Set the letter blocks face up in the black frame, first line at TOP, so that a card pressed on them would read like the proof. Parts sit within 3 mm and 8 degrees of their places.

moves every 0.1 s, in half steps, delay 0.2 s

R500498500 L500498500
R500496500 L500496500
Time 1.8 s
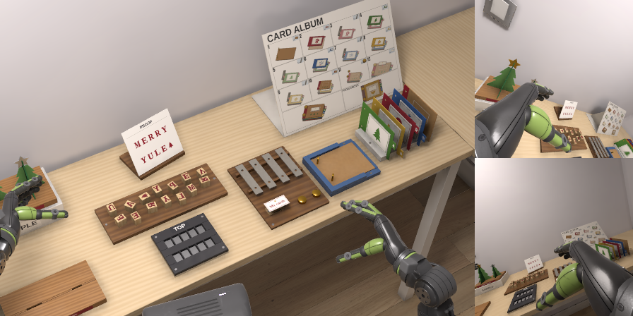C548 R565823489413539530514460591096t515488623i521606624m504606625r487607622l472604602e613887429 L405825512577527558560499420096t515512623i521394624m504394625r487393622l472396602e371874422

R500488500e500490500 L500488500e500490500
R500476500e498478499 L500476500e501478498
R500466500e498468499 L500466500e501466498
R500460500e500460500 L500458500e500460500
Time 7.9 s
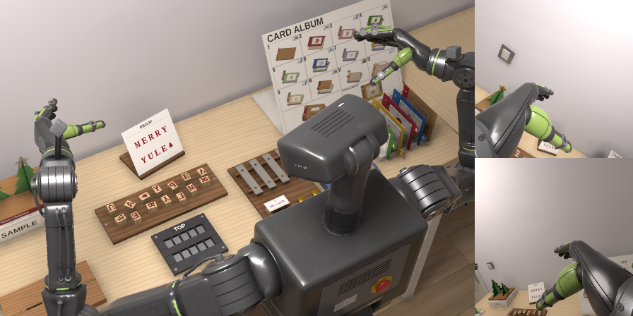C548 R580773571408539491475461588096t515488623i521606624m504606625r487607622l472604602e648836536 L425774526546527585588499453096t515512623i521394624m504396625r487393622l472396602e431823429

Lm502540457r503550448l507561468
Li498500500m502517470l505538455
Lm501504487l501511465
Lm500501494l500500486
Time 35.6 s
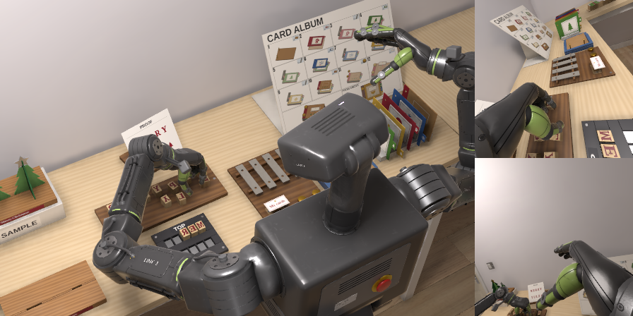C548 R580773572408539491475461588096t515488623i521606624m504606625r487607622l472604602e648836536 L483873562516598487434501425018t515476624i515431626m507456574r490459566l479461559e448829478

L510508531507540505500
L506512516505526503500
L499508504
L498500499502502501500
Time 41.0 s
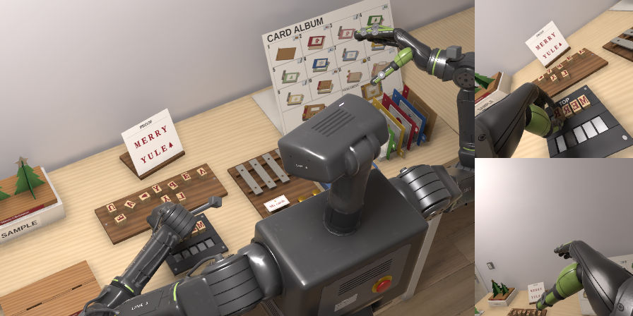C548 R580773571408539491475461588096t515488623i521606624m504606625r487607622l472604602e648836536 L472880528511599506550500413011t516472624i516437625m507455562r490457556l478459551e439838437

L498508499
L499510497
L499510497
hold
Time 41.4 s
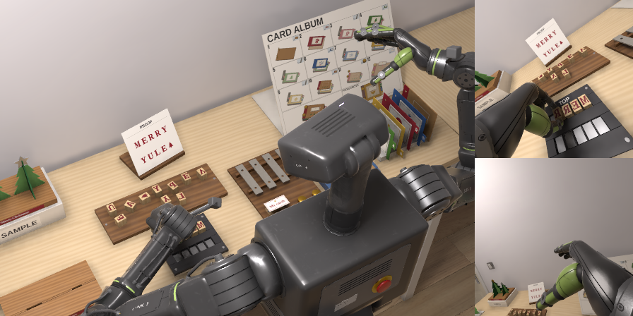C548 R580773572408539491475461588096t515488623i521606624m504606625r487607622l472604602e648836536 L471881529511599506551500414011t516472624i516437625m507455562r490457556l478459551e440839437

hold
hold
Lt501493498i501506498
L501496498t500499500i500501500
Lt500502500i500498500
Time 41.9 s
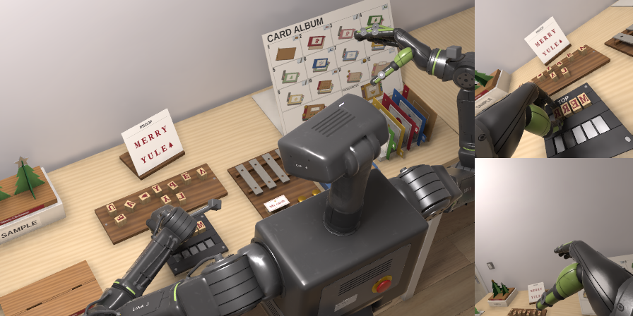C548 R580773571408539491475461588096t515488623i521606624m504606625r487607622l472604602e648836536 L471883528511599506551500414011t516472624i516437625m507455562r490457556l478459551e440840437

L499494497t500504500i500496500
L499492497t500504500i500496500
L498488499i500496500m500500501
L498480499t500501500m500501505r500503503l500501501
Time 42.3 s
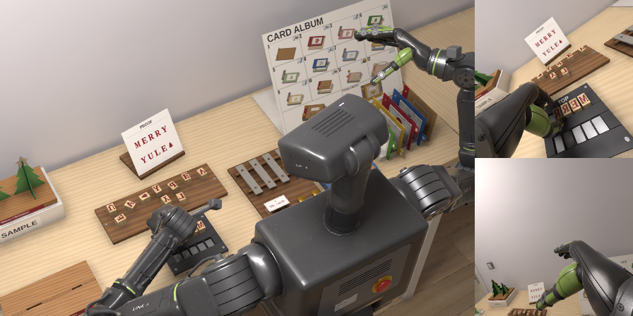C548 R580773572408539491475461588096t515488623i521606624m504606625r487607622l472604602e648836536 L471882528511599506551500414015t515474625i516434626m507455562r490457556l478459551e440840437

L500470500t500499500m500501506r500502506l501502505
L496466509502498497500m500500506r500501505l500501504e491486513
L489468526505498493500m499500506r500500503l501501506
L476478549508500488500m499500505r500500502
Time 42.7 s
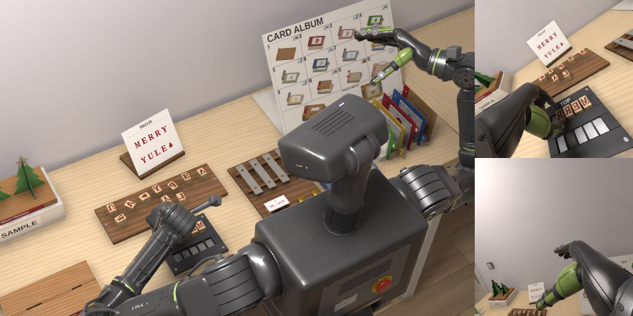C548 R580773571408539491475461588096t515488623i521606624m504606625r487607622l472604602e648836536 L471878529511599506551500414018t515477625i516431626m507456567r490460559l478460552e439838438

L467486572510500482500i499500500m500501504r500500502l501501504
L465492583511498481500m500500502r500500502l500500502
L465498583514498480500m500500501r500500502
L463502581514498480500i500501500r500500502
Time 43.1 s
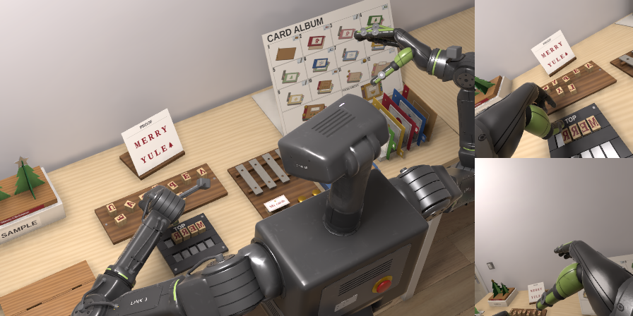C548 R580773571408539491475461588096t515488623i521606624m504606625r487607622l472604602e648836536 L467873540519597512552500415017t515476625i516430626m506456573r490459563l479461558e438837443

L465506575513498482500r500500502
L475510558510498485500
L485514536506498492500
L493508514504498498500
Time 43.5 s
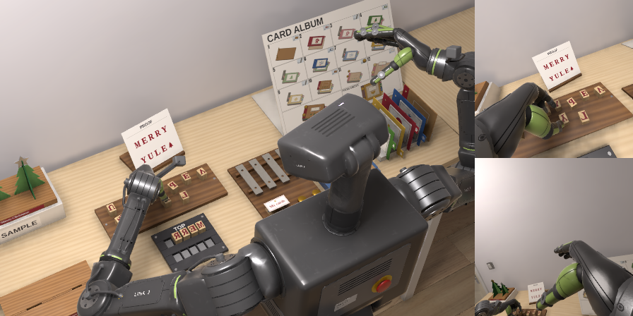C548 R580773572408539491475461588096t515488623i521606624m504606625r487607622l472604602e648836536 L460874558533592520553499415017t515476625i515430626m506456574r490460565l478461559e441838452

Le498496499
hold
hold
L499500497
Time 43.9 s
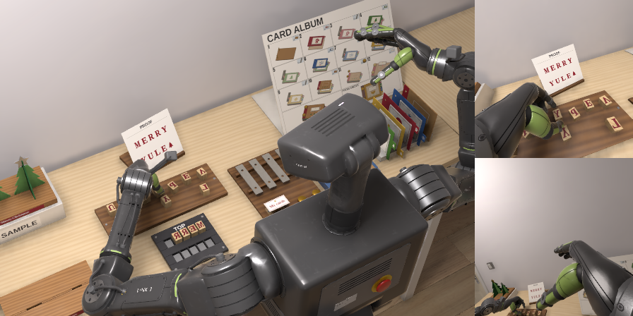C548 R580773572408539491475461588096t515488623i521606624m504606625r487607622l472604602e648836536 L458876563536590523554500416017t515476625i515431626m506456574r490460566l479461559e442838455

hold
L497500501
L494504505501498498500
L493508507
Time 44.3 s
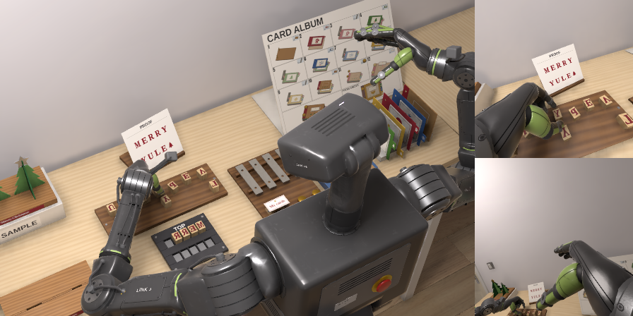C548 R580773572408539491475461588096t515488623i521606624m504606625r487607622l472604602e648836536 L458876563536590523554500416017t515476625i515431626m506456574r490460566l479461559e442838455

L497512505
L499514502
L498514499
L499514497
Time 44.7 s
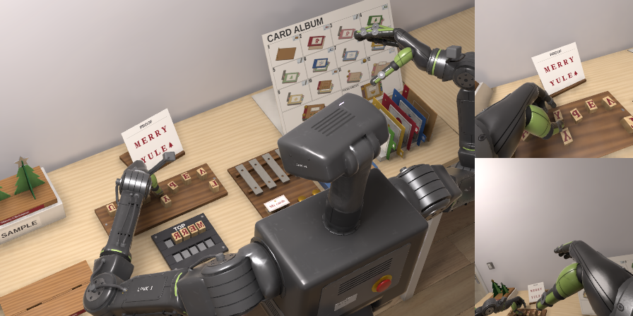C548 R580773572408539491475461588096t515488623i521606624m504606625r487607622l472604602e648836536 L457878565537590524555500416017t515476625i515431626m506456574r490460566l479461559e443839456

L499512497
L498508499
R499498497 L498502499500500500500
hold
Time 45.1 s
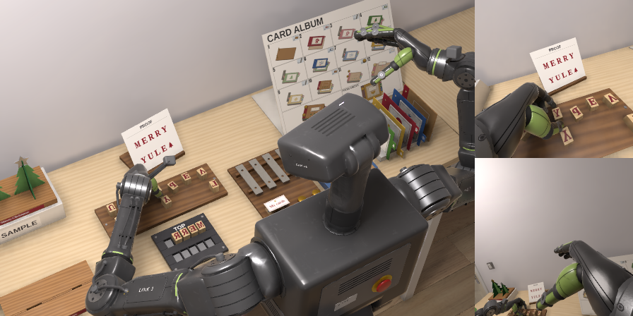C548 R580773572408539491475461588096t515488623i521606624m504606625r487607622l472604602e648836536 L456882565537590524555500416017t515476625i515431626m506456574r490460566l479461559e444840456

hold
Lt500495500i500506500
hold
Lt499495500i500506500
Lt500499499i500503499
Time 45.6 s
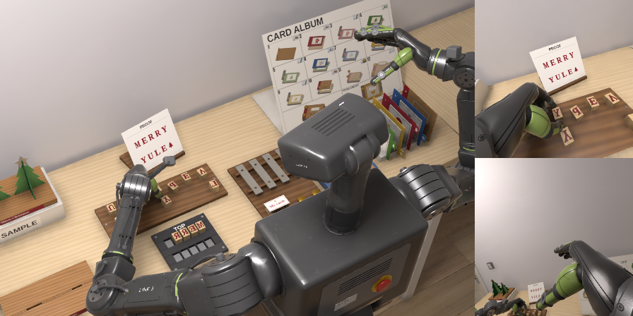C548 R580773572408539491475461588096t515488623i521606624m504606625r487607622l472604602e648836536 L456882565537590524555500416015t515475625i515432626m506456574r490460566l479461559e444840456

Lt500495498i501507498r500500499
Lt501490497i502511497m500500497r500500497l501500497
Lt501486497i502512497
Lt501487497m500500497r500500497
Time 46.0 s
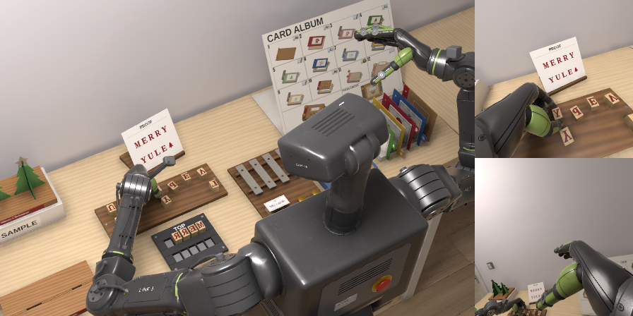C548 R580773572408539491475461588096t515488623i521606624m504606625r487607622l472604602e648836536 L456882565537590524555500416011t515473624i515436625m506456574r490460566l479461559e444840456

L499494497m500500497r500500497l501500498
L499486497i501512496m500500497l501500498
L499474497m500500497r500500497l500500498
L499464497m500500497l500500498
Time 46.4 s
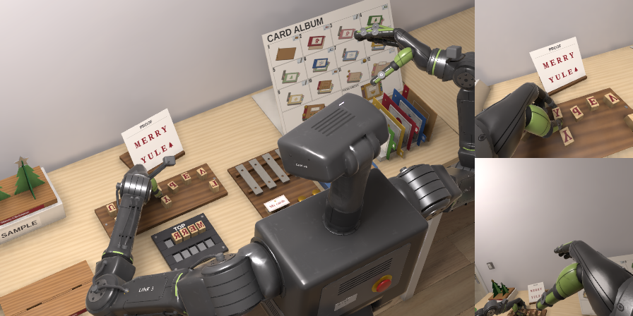C548 R580773572408539491475461588096t515488623i521606624m504606625r487607622l472604602e648836536 L456882565537590524555500416010t515471624i516436626m506456570r490460562l479461556e444840456

L501464491m500500497r500499497l500500498
L506474477500502500500
L511482452m500500497r500499498l500499498
L518490422500504500500
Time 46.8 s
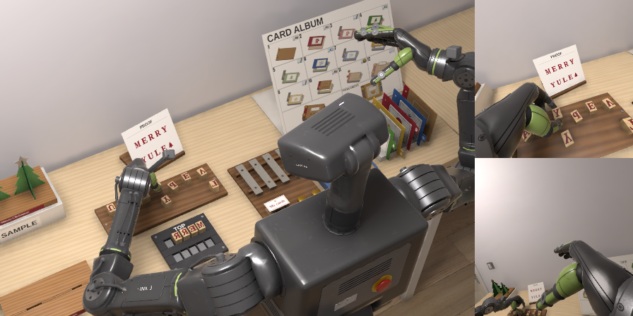C548 R580773572408539491475461588096t515488623i521606624m504606625r487607622l472604602e648836536 L456875565537590524555500416010t515471624i515436625m506456566r490460559l479461554e442838456

L522494406
L523496399501504498500m500499499r499499499l500499499e478482412
L523500399500506500500
L525504401
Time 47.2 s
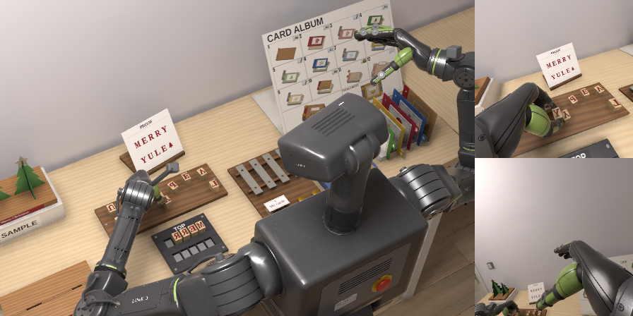C548 R580773572408539491475461588096t515488623i521606624m504606625r487607622l472604602e648836536 L460873550537590523553500415010t515471624i515436625m506456563r491459557l479460552e439837442

L521506417501504498500
L514512444
L506518470498502499500
L504520488
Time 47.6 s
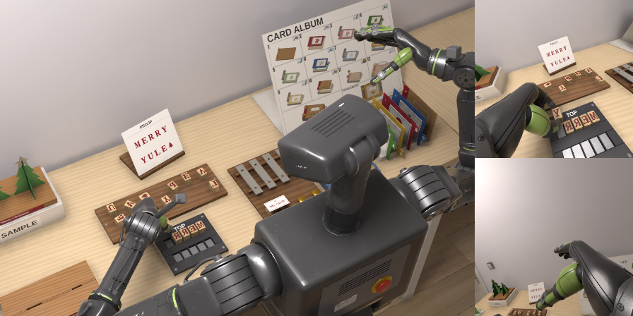C548 R580773571408539491475461588096t515488623i521606624m504606625r487607622l472604602e648836536 L465874529537590523551501414010t515471624i515436625m507455563r490458556l478459551e436832423

L501520496
L500518500
L500512500
hold
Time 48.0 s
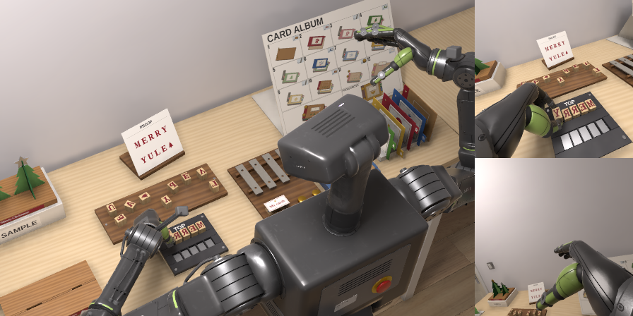C548 R580773571408539491475461588096t515488623i521606624m504606625r487607622l472604602e648836536 L466878525538590522550500413010t515471624i515436625m507455563r490458556l478459551e437831420

hold
hold
L498500499
L498504499
L501506498
